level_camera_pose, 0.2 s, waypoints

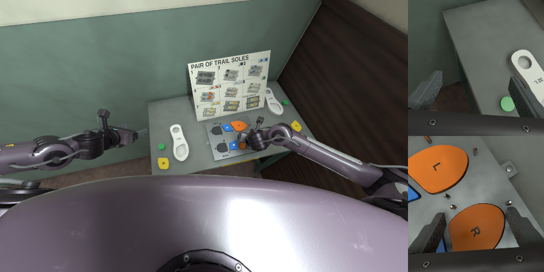R 226 644 311, 11 88 46, 97 0 -24, 80. L -303 518 296, 16 72 68, 98 -1 -22, 86. Base. Camera 1533, 0 89 45, 100 0 0
R557661328511588546597500476080 L424629324516572568598499478086 B500500500

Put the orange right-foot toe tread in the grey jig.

R556661328511588546597500476086
